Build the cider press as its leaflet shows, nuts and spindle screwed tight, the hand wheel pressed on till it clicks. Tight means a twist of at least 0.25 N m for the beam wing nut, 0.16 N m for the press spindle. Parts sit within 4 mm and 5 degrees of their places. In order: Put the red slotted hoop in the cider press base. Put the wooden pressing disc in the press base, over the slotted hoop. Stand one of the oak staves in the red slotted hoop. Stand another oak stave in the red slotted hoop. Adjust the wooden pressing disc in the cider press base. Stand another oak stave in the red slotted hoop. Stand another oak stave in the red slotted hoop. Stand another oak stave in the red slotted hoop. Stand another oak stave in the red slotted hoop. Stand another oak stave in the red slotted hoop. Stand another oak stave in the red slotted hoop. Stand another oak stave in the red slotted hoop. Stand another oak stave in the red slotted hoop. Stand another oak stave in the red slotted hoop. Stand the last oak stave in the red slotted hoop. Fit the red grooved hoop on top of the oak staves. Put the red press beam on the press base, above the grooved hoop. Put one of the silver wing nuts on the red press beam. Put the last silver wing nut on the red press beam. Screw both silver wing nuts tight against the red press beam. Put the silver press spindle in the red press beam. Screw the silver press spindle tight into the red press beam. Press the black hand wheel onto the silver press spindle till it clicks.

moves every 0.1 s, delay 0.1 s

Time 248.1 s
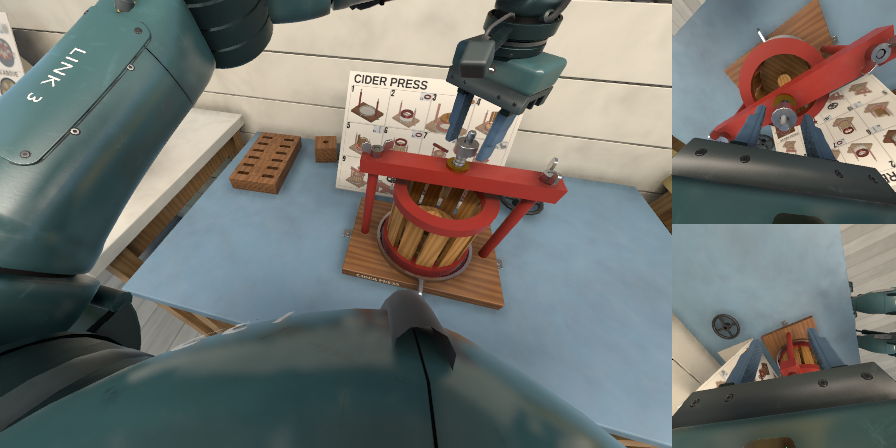C551 R612553311500600500458500409064e628511238 L551559336502600503448499585047e477512317 E514551

L500500501500444500500
L500500500500442499500
L500500501500441499500e500490495
L500500501500442499500
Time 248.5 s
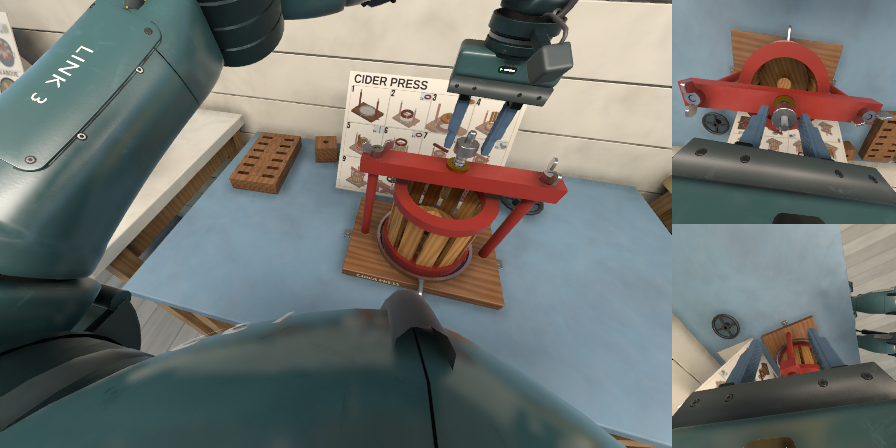C551 R612553311500600500458500409064e628511238 L551560336500600501403499525043e479511316 E514551

L500499500500442500500
L500500500500442499500
L500500500500442499500
L499500500500442499500
